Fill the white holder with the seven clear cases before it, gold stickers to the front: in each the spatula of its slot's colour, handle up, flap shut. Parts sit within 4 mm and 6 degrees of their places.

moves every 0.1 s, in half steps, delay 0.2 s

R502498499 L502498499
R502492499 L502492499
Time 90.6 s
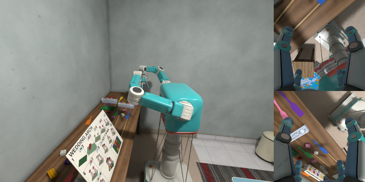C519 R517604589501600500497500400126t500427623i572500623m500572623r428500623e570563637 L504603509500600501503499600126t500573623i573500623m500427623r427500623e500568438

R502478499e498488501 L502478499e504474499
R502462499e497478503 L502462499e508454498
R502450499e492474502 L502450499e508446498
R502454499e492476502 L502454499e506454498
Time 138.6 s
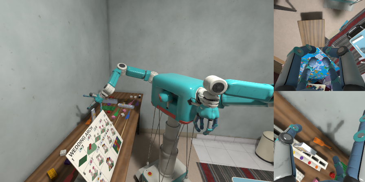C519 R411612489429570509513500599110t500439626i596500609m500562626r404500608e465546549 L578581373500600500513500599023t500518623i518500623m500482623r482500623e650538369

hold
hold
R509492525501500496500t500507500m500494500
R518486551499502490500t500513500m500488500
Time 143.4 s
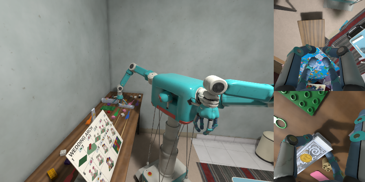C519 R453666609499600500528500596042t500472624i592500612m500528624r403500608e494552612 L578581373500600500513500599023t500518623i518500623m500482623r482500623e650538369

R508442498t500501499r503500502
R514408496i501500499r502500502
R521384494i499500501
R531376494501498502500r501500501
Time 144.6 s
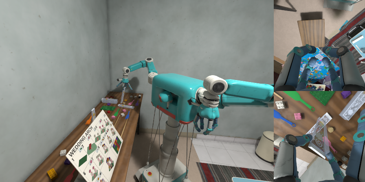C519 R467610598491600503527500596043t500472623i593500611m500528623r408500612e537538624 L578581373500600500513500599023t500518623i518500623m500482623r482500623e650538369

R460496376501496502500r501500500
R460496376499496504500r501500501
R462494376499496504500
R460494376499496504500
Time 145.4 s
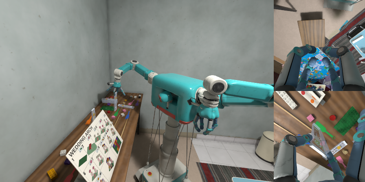C519 R450608545486599503521500598043t500471623i593500611m500528623r407500611e494544609 L578581373500600500513500599023t500518623i518500623m500482623r482500623e650538369

R462496378499496504500r501500500
R461494378499494504500
R462494376501494504500
R462494376501496504500
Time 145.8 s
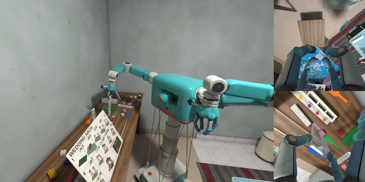C519 R441607518483598503518500598043t500471623i593500611m500528623r407500611e475547588 L578581373500600500513500599023t500518623i518500623m500482623r482500623e650538369

R463494379499496504500r499500500
R463494379499496504500e485504378
R465494385500496506500
R472494406
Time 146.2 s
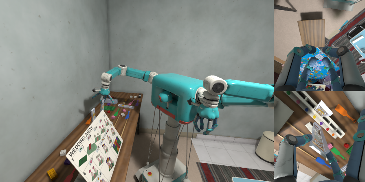C519 R432607491481598503515500599043t500471623i593500611m500528623r406500611e465550562 L578581373500600500513500599023t500518623i518500623m500482623r482500623e650538369

R481496437501498502500r500500499
R490496470499498502500
Rr499500499
R501498502r499500500
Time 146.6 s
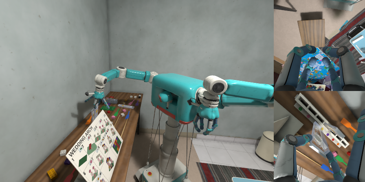C519 R426606473479598503513499599043t500471623i593500611m500528623r407500611e465551539 L578581373500600500513500599023t500518623i518500623m500482623r482500623e650538369

Rr500500501
Rt500503499m500496499
Rt500504499i498500501m500494498
Ri497500502r502500502
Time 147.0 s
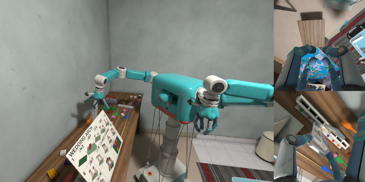C519 R426606472478597503513500599043t500472623i593500611m500528623r406500610e465552538 L578581373500600500513500599023t500518623i518500623m500482623r482500623e650538369

Rt500504499i496500503r503500502
Ri495500503
Ri495500503r502500502
Ri496500503
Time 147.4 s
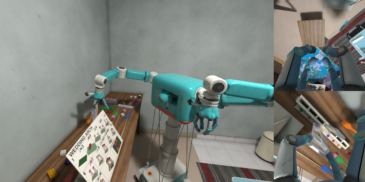C519 R426606473478597503513500599042t500472623i590500613m500527623r409500613e465552538 L578581373500600500513500599023t500518623i518500623m500482623r482500623e650538369

R496496501501500498500
R471500502502500491500
R448504500500500485500
R447508502500500485500
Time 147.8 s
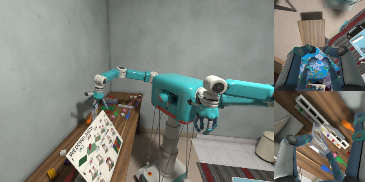C519 R424606473479598503513500599042t500472623i586500616m500527623r410500614e465552538 L578581373500600500513500599023t500518623i518500623m500482623r482500623e650538369

R457504501501498489500
R463502502501498489500
R476506502
R490514503
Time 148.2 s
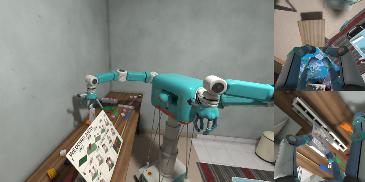C519 R414608473490599504512498599042t500472623i585500617m500527623r410500614e468556527 L578581373500600500513500599023t500518623i518500623m500482623r482500623e650538369

R497518505
R499518502
R500524500
R502532499
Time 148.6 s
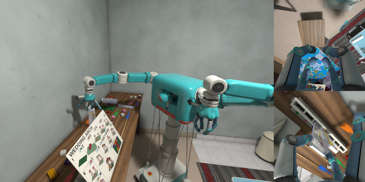C519 R412612473492600504512497599042t500472623i585500617m500527623r410500614e470559520 L578581373500600500513500599023t500518623i518500623m500482623r482500623e650538369

R501536502
R501534502
R503526503
R503516503498500499500
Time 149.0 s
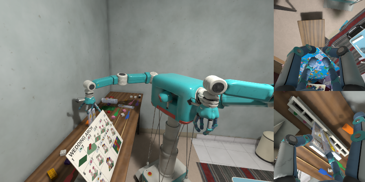C519 R411619473491600504512497599042t500472623i585500617m500527623r410500614e470562520 L578581373500600500513500599023t500518623i518500623m500482623r482500623e650538369

R502508506
R501502504498502501500
hold
hold
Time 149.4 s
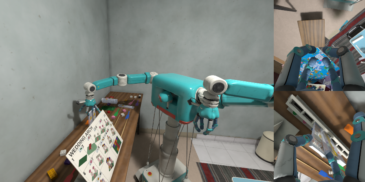C519 R412622473492600503512498599041t500472623i585500617m500527623r410500614e469564522 L578581373500600500513500599023t500518623i518500623m500482623r482500623e650538369

hold
R501498502
hold
hold
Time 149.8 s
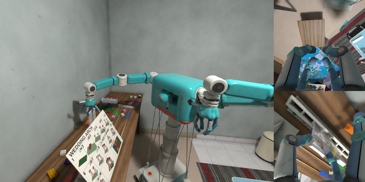C519 R412622474492600503513498599041t500472623i585500617m500527623r410500614e469564522 L578581373500600500513500599023t500518623i518500623m500482623r482500623e650538369

hold
hold
hold
hold
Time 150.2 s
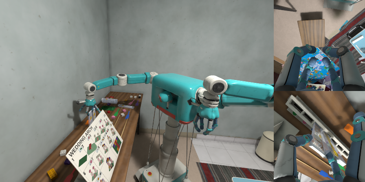C519 R412622474492600503513499599041t500472623i585500617m500527623r410500614e469564522 L578581373500600500513500599023t500518623i518500623m500482623r482500623e650538369

hold
hold
Rt500502499m500498499
R501500502t500499500m500501500
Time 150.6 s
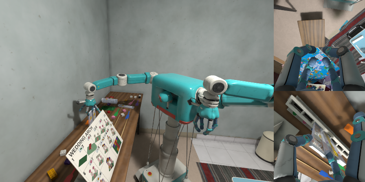C519 R412622474492600503513498599041t500472623i585500617m500527623r410500614e469564522 L578581373500600500513500599023t500518623i518500623m500482623r482500623e650538369

R501502502t500498500m500502500
Rt500497500m500503500
Rt500497500m500504500
hold
Rm500505501
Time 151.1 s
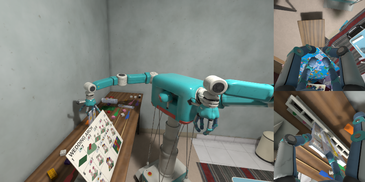C519 R412622474492600503513498599044t500470623i585500617m500527622r410500614e469564522 L578581373500600500513500599023t500518623i518500623m500482623r482500623e650538369

Rm500505501
Rm500505501
Rm500506501
R501488502
R504462501m500506501
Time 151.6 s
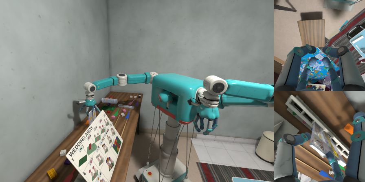C519 R412622474492600503513498599048t500468623i585500617m500529622r410500614e469564522 L578581373500600500513500599023t500518623i518500623m500482623r482500623e650538369

R506442500
R508436498i504500497m500501500r498500498
R506450500i507500495m500499500r496500497
R502474499i509500494r495500496
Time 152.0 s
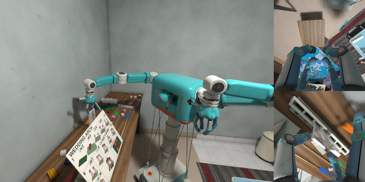C519 R412614474492600503513499599054t500468623i585500617m500534623r410500614e468561524 L578581373500600500513500599023t500518623i518500623m500482623r482500623e650538369

Ri507500494r496500496
Ri505500496
Rr499500499
Rr497500497
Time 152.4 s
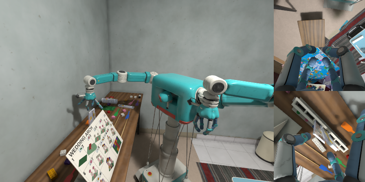C519 R413610473492600502513499599053t500468623i593500611m500533623r406500610e469558524 L578581373500600500513500599023t500518623i518500623m500482623r482500623e650538369

Rt500495501m500504501r497500497
Rt500484503i501500499m500515503r497500497
Rt500473503m500529502r497500497
Rt500465499m500532500
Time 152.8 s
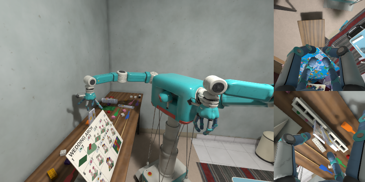C519 R413610473492600502513499599056t500465624i596500609m500535624r407500611e469558524 L578581373500600500513500599023t500518623i518500623m500482623r482500623e650538369

Ri501500499m500527497
hold
hold
Rt500498499
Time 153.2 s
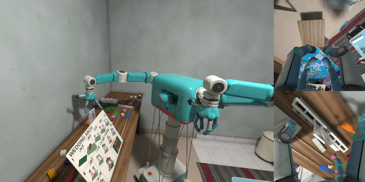C519 R413610473492600502513499599124t500430624i595500610m500568625r407500612e469558524 L578581373500600500513500599023t500518623i518500623m500482623r482500623e650538369

hold
hold
hold
hold
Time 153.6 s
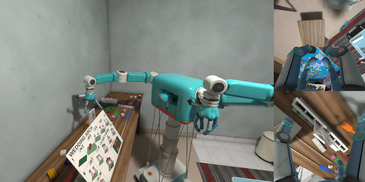C519 R413610473492600502513499599126t500427623i595500610m500572623r407500612e469558524 L578581373500600500513500599023t500518623i518500623m500482623r482500623e650538369

R515492523501506498500t500507500m500494500
R530490550503514495500t500513500m500488500
R546494579505524495500t500513500m500488500
R559502594506532492500t500510500m500489500
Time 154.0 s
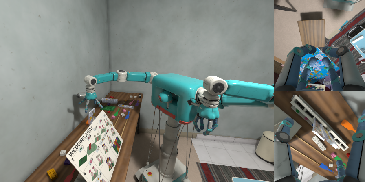C519 R415609476493600504516498599125t500431623i595500610m500569623r407500612e468557527 L578582373500600500513500599023t500518623i518500623m500482623r482500623e650538369

R564514599506536490500t500507500m500489500
R564530599505536488500t500505500m500489500
R564542599505536486500t500505500m500489500
R566550596505536486500t500505500m500489499
